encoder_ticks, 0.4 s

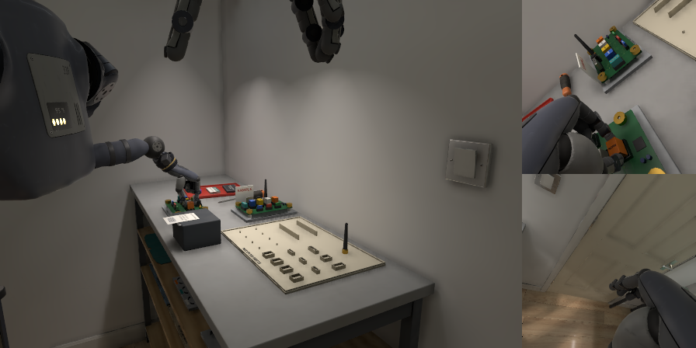R joints 118 73 -77 131 91 -95 58, 400 -270 454, 0 0 -100, 100 0 0, 96, tips 15 -12 123, 21 106 124, 4 106 125, -13 107 122, -28 104 102. L joints -45 27 56 106 60 -56 -16, 220 612 61, 1 1 -100, -92 -39 -2, 7, tips 15 -31 124, 16 -62 126, 6 -45 63, -10 -43 56, -22 -41 51. Torso joints 820. Base. Camera 390 -574 414, 6 97 -21, 100 -6 0
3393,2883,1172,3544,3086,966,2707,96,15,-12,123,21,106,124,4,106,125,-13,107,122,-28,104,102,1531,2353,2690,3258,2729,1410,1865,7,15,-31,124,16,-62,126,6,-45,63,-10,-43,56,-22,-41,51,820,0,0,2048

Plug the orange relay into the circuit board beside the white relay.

3394,2879,1171,3543,3085,965,2709,96,15,-12,123,21,106,124,4,106,125,-13,107,122,-28,104,102,1535,2353,2684,3247,2729,1416,1858,0,19,-64,109,22,-26,107,6,-45,63,-10,-43,55,-21,-41,52,819,0,0,2048
